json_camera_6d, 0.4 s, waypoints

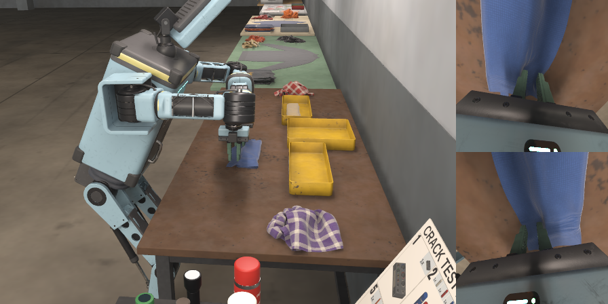R 23 21 1808, 1 93 37, 99 4 -13, 20. L 49 -38 1950, 2 93 37, -99 -3 14, 19. Base. Camera 701, -1 -93 -37
{"right": {"position": [0.023, 0.021, 1.808], "rotation": [0.135, -0.366, 0.921, 0.991, 0.039, -0.129], "gripper": 0.020}, "left": {"position": [0.049, -0.038, 1.950], "rotation": [-0.140, 0.371, -0.918, -0.990, -0.033, 0.138], "gripper": 0.019}, "base": [0.000, 0.000, 0.000]}

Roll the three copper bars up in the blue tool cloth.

{"right": {"position": [0.024, 0.024, 1.809], "rotation": [0.127, -0.368, 0.921, 0.992, 0.030, -0.125], "gripper": 0.020}, "left": {"position": [0.049, -0.035, 1.951], "rotation": [-0.133, 0.369, -0.920, -0.991, -0.030, 0.131], "gripper": 0.020}, "base": [0.000, 0.000, 0.000]}
